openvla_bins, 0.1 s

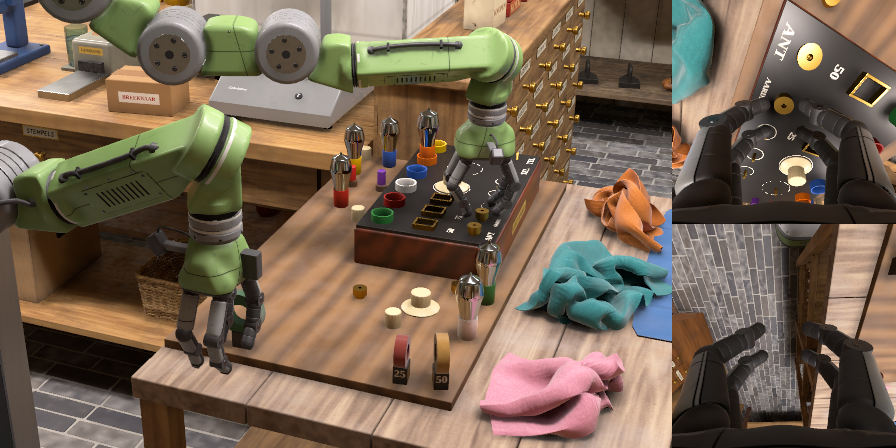R -134 146 1257, 0 90 43, 38 -40 84, 40, tips 18 -28 146, 18 28 146, -18 28 146, -18 -28 146. L 234 -33 1735, 0 87 49, -100 3 -6, 31, tips 18 23 146, 18 -24 146, -18 -23 147, -18 23 146. Base. Camera 821, 0 -90 -43

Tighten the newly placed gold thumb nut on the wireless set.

128 128 128 128 128 128 81 128 128 128 128 128 128 128 128 128 128 128 128 126 129 127 128 89 108 63 128 128 128 128 128 128 128 128 128 128 128 128 128 128 128
